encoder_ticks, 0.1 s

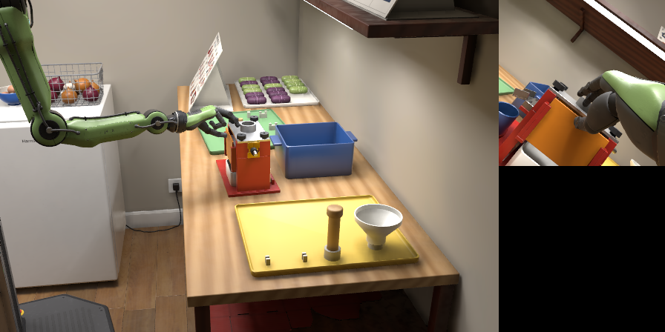R joints 6 12 86 -10 7, 630 -247 171, 71 -9 -70, 71 4 71, 38, tips 15 39 124, 30 98 127, 9 87 132, -10 43 55. Torso joints 898. Base. Camera 102 -1749 763, 34 85 -40, 93 -38 -1
2115,2181,3029,1933,2125,38,15,39,124,30,98,127,9,87,132,-10,43,55,898,0,0,2048

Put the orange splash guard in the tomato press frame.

2093,2189,3108,1875,2134,43,15,39,124,31,103,125,7,92,132,-10,42,56,898,0,0,2048
